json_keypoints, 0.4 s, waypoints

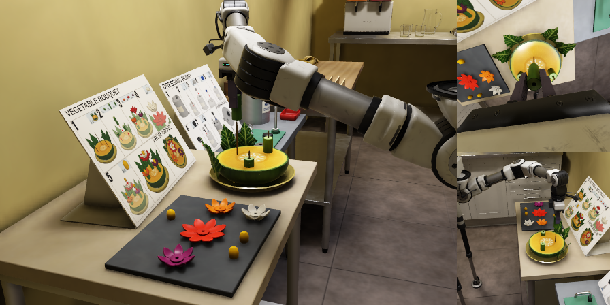R 780 -239 213, 0 0 -100, 8 -100 0, 25. Base. Camera 255 797 494, 44 -83 -34, -89 -46 -2
{"arm": {"points": [780.1, -238.3, 333.0, 778.7, -216.4, 213.0, 782.3, -261.0, 213.1]}, "base": [0.0, 0.0, 0.000]}

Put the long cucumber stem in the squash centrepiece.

{"arm": {"points": [779.5, -237.0, 280.4, 779.7, -228.2, 160.3, 781.4, -248.1, 160.5]}, "base": [0.0, 0.1, 0.000]}
